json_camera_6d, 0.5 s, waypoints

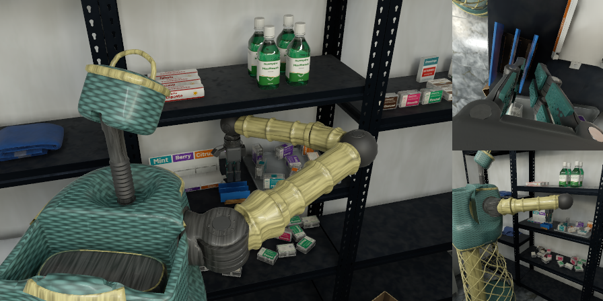R 29 98 1689, 3 86 52, -12 -51 85, 20. Base. Camera 1046, -3 -85 -52
{"arm": {"position": [0.029, 0.098, 1.689], "rotation": [-0.992, 0.092, -0.088, -0.123, -0.510, 0.851], "gripper": 0.020}, "base": [0.000, 0.000, 0.000]}

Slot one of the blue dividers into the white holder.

{"arm": {"position": [0.027, 0.132, 1.708], "rotation": [-0.991, 0.090, -0.100, -0.132, -0.514, 0.847], "gripper": 0.020}, "base": [0.000, 0.000, 0.000]}
